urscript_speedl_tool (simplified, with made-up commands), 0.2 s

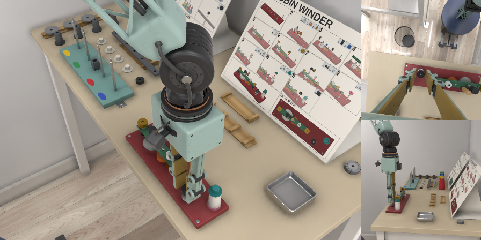R 6 711 507, 0 100 0, -57 0 82, 34. Camera 1602, -1 71 70, 100 1 0

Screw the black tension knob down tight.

speedl(in_tool([-0.002, -0.003, -0.001, 0.01, -0.01, -1.55]), a=5)
rq_move(205)
